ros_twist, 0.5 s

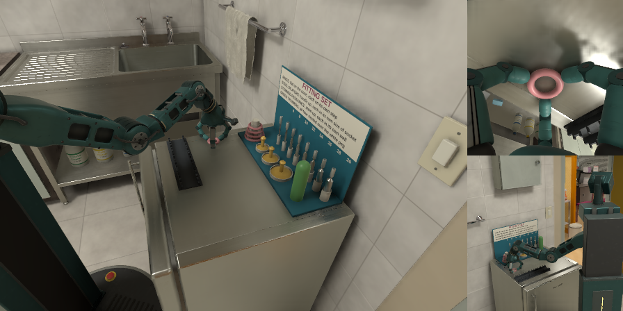R 321 546 -1, 0 -1 -100, -69 -72 1, 46, tips 0 -31 137, 27 16 137, -27 16 137. Base. Camera 600 -256 588, -19 77 -61, 97 25 2

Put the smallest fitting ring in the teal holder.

twist: {linear: {x: 0.010, y: 0.004, z: 0.039}, angular: {x: 0.03, y: -0.01, z: 0.00}}
gripper: {position: 0.031}
thumb: {thumb_x: 0.000, thumb_y: -0.003, thumb_z: -0.002}
index: {index_x: -0.003, index_y: -0.002, index_z: -0.003}
middle: {middle_x: 0.003, middle_y: -0.002, middle_z: -0.003}
cmd_vel: {linear: {x: 0.000, y: 0.000}, angular: {z: 0.000}}
